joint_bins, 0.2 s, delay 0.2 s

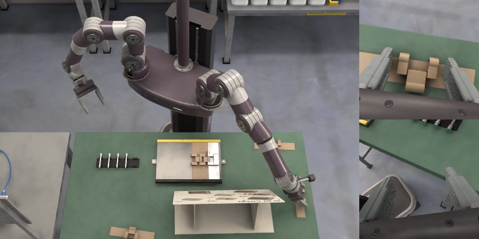R joints 65 -7 84 76 -138 -68 -157, 269 -306 116, 37 67 -64, 88 -48 0, 77. L joints 62 41 70 18 137 -38 83, 233 715 22, -22 49 -85, 92 40 0, 77. Torso joints 753. Base. Camera 1042 543 1775, -46 -24 -86, -43 90 -2

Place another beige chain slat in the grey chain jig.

128 128 128 128 128 128 128 208 128 128 128 128 128 128 128 122 128 128 128 128
